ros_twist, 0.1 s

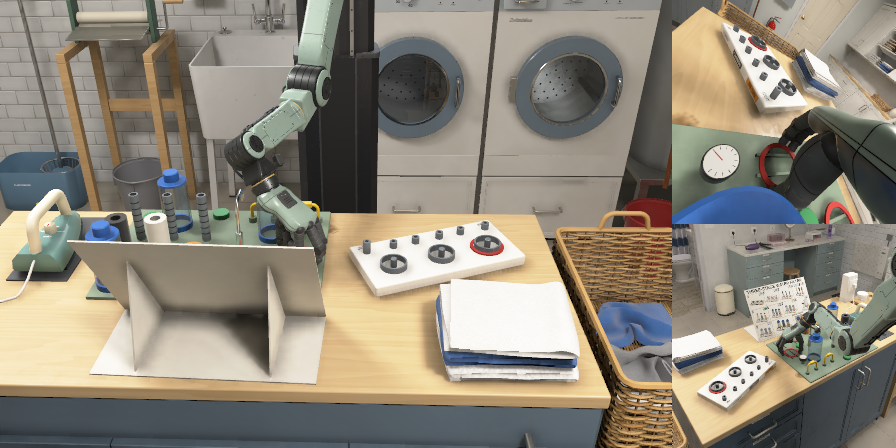R 634 -125 888, 0 0 -100, 61 79 0, 70, tips 19 9 149, 31 97 150, 8 97 150, -13 49 77. Camera 1926 -94 1725, -86 3 -51, 5 100 -2

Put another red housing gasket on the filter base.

twist: {linear: {x: 0.000, y: 0.000, z: 0.004}, angular: {x: 0.00, y: 0.00, z: 0.00}}
gripper: {position: 0.054}
thumb: {thumb_x: 0.000, thumb_y: 0.000, thumb_z: 0.000}
index: {index_x: 0.003, index_y: -0.010, index_z: 0.002}
middle: {middle_x: 0.000, middle_y: -0.017, middle_z: 0.003}
ring: {ring_x: 0.000, ring_y: 0.001, ring_z: -0.020}
